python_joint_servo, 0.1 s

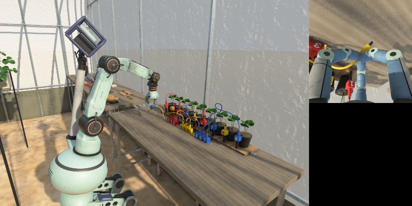R joints -7 3 98 5 64 -86, 454 79 99, 3 11 -99, -2 99 11, 1, tips 0 -9 133, 5 3 130, -8 7 133. Torso joints 68. Base. Camera -234 -1080 561, 50 81 -30, 85 -52 -1
arm.servo_j([-0.129, 0.059, 1.703, 0.083, 1.109, -1.505])
arm.gripper.move(0.001)
arm.move_thumb(0.000, -0.009, 0.133)
arm.move_index(0.005, 0.003, 0.130)
arm.move_middle(-0.008, 0.007, 0.133)
torso.move(0.068)
base.move(0.000, 0.000, 0.000)

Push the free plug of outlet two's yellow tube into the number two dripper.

arm.servo_j([-0.179, 0.019, 1.724, -0.102, 0.896, -1.449])
arm.gripper.move(0.000)
arm.move_thumb(0.000, 0.004, 0.123)
arm.move_index(-0.007, -0.004, 0.120)
arm.move_middle(0.008, -0.004, 0.118)
